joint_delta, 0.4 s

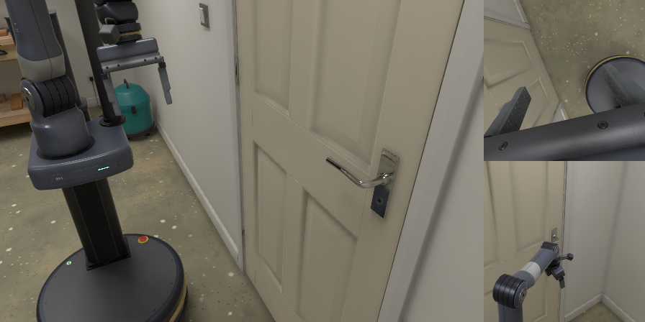R joints -30 12 87 -5 67 37, 440 200 1155, 24 5 -97, -8 -99 -7, 93. Torso joints 538. Camera 1143 110 1423, -78 34 -52, 42 91 -3

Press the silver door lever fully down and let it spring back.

R450534572434238666488
